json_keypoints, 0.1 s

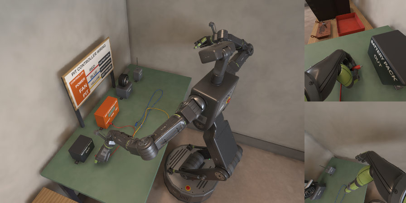R 343 -317 1249, 63 46 -62, 43 -88 -22, 96, tips 15 -12 123, 21 106 124, 4 106 125, -13 107 122, -28 104 102. L 403 644 839, 49 4 -87, 39 -90 17, 2, tips 18 -34 106, 18 -56 109, 7 -45 62, -10 -43 55, -22 -42 51. Base. Camera -262 901 1963, 46 -54 -70, -76 -65 1
{"right": {"points": [267.9, -372.4, 1324.3, 318.5, -266.0, 1261.9, 368.2, -367.7, 1236.7], "thumb": [14.9, -12.0, 123.1], "index": [21.1, 105.6, 124.2], "middle": [3.9, 106.3, 125.3], "ring": [-12.5, 106.7, 121.6], "little": [-28.2, 104.3, 102.2]}, "left": {"points": [344.1, 638.8, 942.9, 407.1, 634.2, 840.4, 398.7, 653.8, 836.6], "thumb": [18.1, -34.1, 106.2], "index": [18.4, -56.0, 108.7], "middle": [6.7, -45.5, 62.3], "ring": [-9.9, -43.0, 55.5], "little": [-21.9, -41.6, 50.9]}, "base": [0.0, 0.0, 0.000]}

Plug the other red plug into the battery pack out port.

{"right": {"points": [267.8, -372.5, 1324.2, 318.5, -266.0, 1262.0, 368.2, -367.7, 1236.6]}, "left": {"points": [348.2, 639.7, 945.2, 410.3, 635.6, 842.1, 402.6, 653.7, 838.7], "thumb": [18.7, -42.0, 101.5], "index": [20.3, -47.8, 103.8], "middle": [6.7, -45.5, 62.2], "ring": [-10.0, -43.2, 56.0], "little": [-21.5, -41.5, 51.2]}, "base": [0.2, 0.0, 0.000]}
